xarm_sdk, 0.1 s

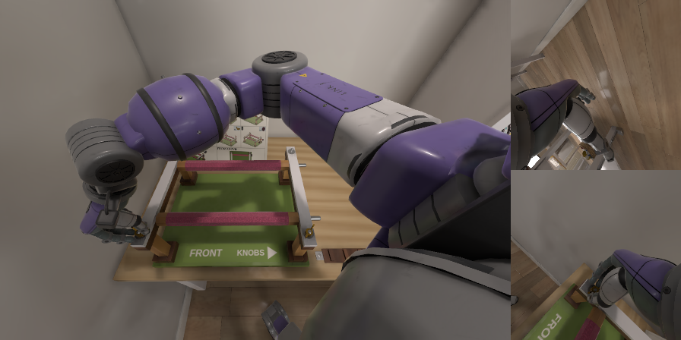R 409 61 955, -9 -17 -98, 46 87 -19, 18, tips 15 30 125, 24 63 125, 7 64 126, -10 40 66. L -196 246 483, -65 -65 -39, 31 -70 64, 96, tips 15 12 123, 21 -106 124, 4 -106 125, -13 -107 122. Base. Head -40 50. Camera 140 -50 1325, 49 -42 -76, -64 -76 0
right.set_servo_cartesian([409.5, 61.4, 954.9, -169.0, -0.4, 152.1])
right.set_gripper_position(160)
right.move_thumb(14.8, 30.2, 124.6)
right.move_index(23.6, 62.5, 125.0)
right.move_middle(6.5, 64.0, 125.9)
right.move_ring(-9.9, 40.2, 66.0)
left.set_servo_cartesian([-196.0, 245.9, 483.3, 121.6, 41.1, -22.7])
left.set_gripper_position(850)
left.move_thumb(15.1, 12.1, 123.1)
left.move_index(21.1, -105.7, 124.2)
left.move_middle(4.0, -106.2, 125.3)
left.move_ring(-12.5, -106.9, 121.5)
base.move(0.0, 0.0, 0.0)
head.move(-40.1, 49.7)

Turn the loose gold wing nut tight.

right.set_servo_cartesian([411.4, 63.1, 954.9, -169.2, -0.2, 121.5])
right.set_gripper_position(147)
right.move_thumb(15.8, 31.0, 124.5)
right.move_index(23.6, 62.4, 125.0)
right.move_middle(6.3, 62.6, 124.7)
right.move_ring(-9.9, 40.2, 65.9)
left.set_servo_cartesian([-195.5, 246.5, 483.2, 121.6, 41.0, -22.8])
base.move(-0.2, 0.1, 0.0)
